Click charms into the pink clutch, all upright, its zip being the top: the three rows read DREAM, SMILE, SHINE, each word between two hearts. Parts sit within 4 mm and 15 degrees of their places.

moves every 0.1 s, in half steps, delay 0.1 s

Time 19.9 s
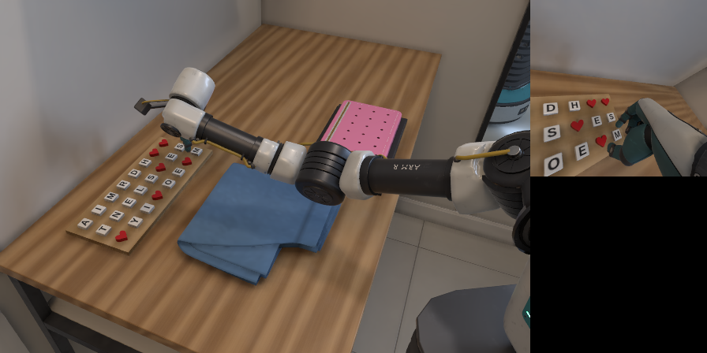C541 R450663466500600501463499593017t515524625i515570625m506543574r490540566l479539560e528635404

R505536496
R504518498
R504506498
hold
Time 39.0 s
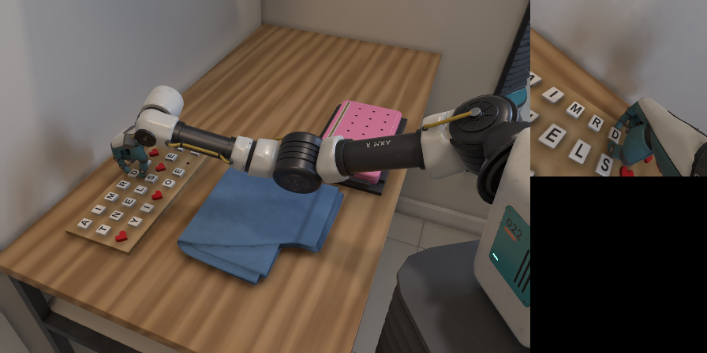C541 R419673452499600500407499537014t515526624i515566625m507543574r490540566l479539559e516636415

Rt500504500i500496500
R504498498t500505500i500496500
Rt500503499i500498499
Rt501507498i501494498m500500498r500500498l500500499
Rt501509498i501492498m500500497r500500497l501500497
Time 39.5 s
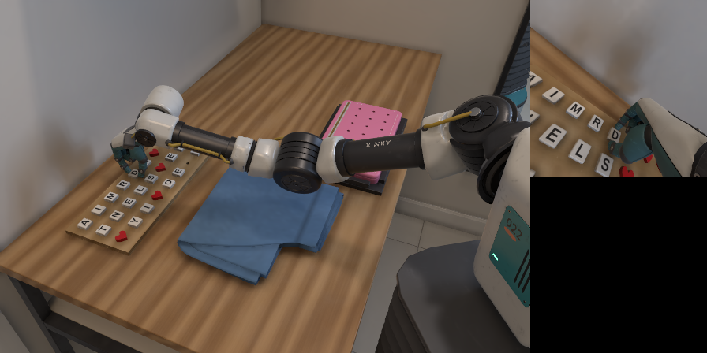C541 R419673452499600500407499537011t515527624i515564625m507543574r490540566l479539559e516636415

Rm500500497
Rm500500497r500500497l501501497
Ri501492498m500500497r500500497
Rm500500497l500500498
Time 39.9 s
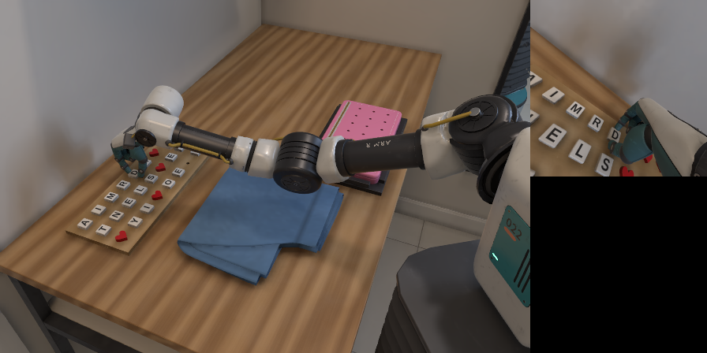C541 R419673452499600500407499537010t515528624i515563625m507544570r490540562l479540556e516637415

Rm500500497r500500497l500500498
R503496500
R503492500m500500497r500501497l500501498
R503484500
R504472498m500500497r500501498l500501498
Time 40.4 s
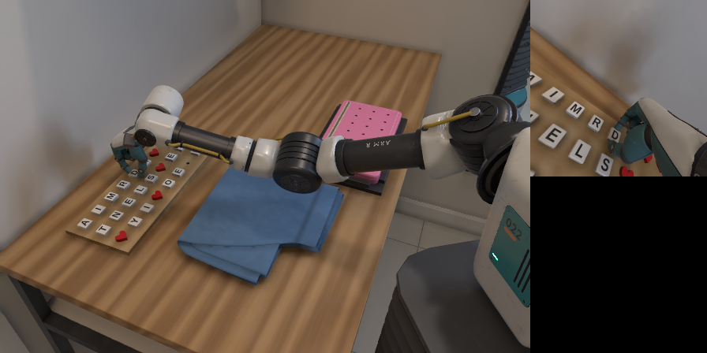C541 R419673452499600500407499537010t515528624i515563625m507544566r490541558l478540553e516636415

R504456498
R513448499500496500500
R526440502500492500500m500501499r500501499l500501499
R546444504500484500500
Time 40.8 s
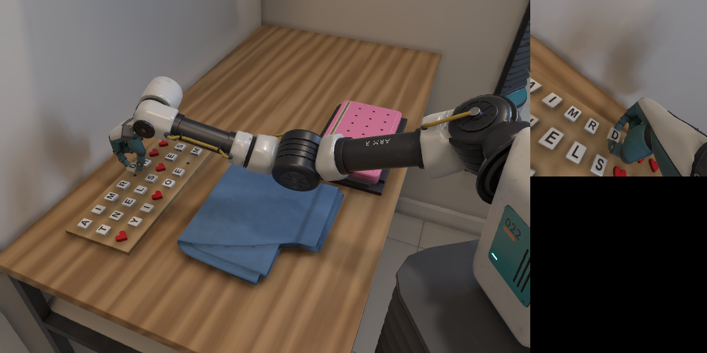C541 R419666452499600500407499537010t515528624i515563625m507544564r490541557l478541551e516635416

R564450507500476500500
R577460510500470500500
R583470509500468500500
R575480506500470500500
